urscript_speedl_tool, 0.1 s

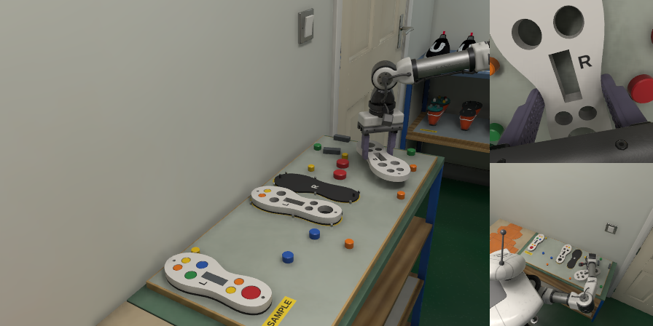R 342 557 1158, -1 100 1, -99 0 -14, 61. Base. Camera 623, -2 44 90, 100 5 0

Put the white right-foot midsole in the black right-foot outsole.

speedl(in_tool([0.017, 0.059, -0.032, 0.05, 0.04, -1.15]), a=5)
rq_move(131)
set_base([0.000, 0.000, 0.00])
